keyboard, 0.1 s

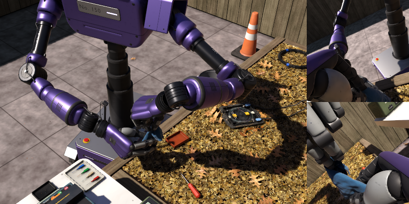R -6 1349 1344, 90 29 34, 30 17 -94, 0, tips 26 70 219, 42 90 220, 11 92 221, -18 75 98, -39 74 89. L -12 1211 1302, 7 99 13, 88 0 -47, 0, tips 26 -69 218, 42 -89 220, 11 -91 220, -18 -76 98, -39 -73 89. Camera 2066, 0 63 77, 100 0 0

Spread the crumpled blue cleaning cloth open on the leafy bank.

R> a1 r9 k1 j2 L> d12 r3 w1 i1 q1 l1
